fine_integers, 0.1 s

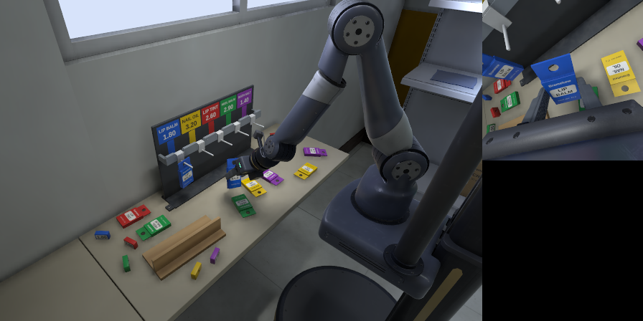R 460 199 125, 66 7 -75, -20 -94 -27, 49. Base. Camera -53 747 737, 54 -60 -59, -73 -68 2
46024,19890,12530,-27431,4230,-10214,4880,0,0,0

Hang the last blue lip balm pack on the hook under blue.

47107,25796,13316,-27223,1677,-13133,4523,7,-1,0
